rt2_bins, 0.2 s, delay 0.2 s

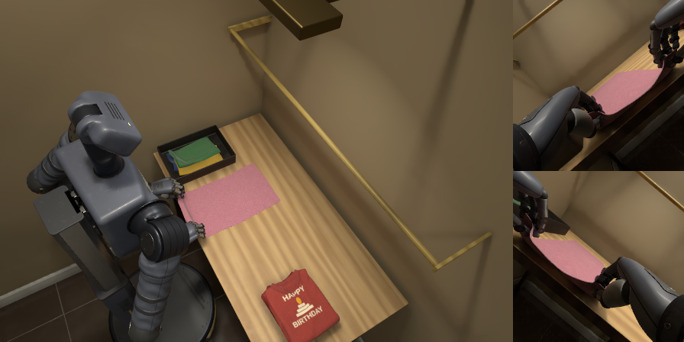R 258 -20 837, 56 4 -83, 83 6 56, 0, tips 16 43 123, 21 56 126, 4 57 125, -12 51 122, -28 53 109. L 289 167 838, 51 -23 -83, -76 33 -56, 0, tips 15 -45 121, 21 -56 125, 4 -56 124, -13 -54 121, -28 -56 109. Base. Camera -48 -697 2248, 39 44 -81, 78 -62 4

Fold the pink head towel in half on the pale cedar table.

0 140 126 143 127 138 128 255 128 128 128 128 127 128 128 128 128 128 128 128 128 128 128 140 126 143 131 135 128 255 128 128 128 128 128 128 128 128 128 128 128 128 128 128 128 128 128 128
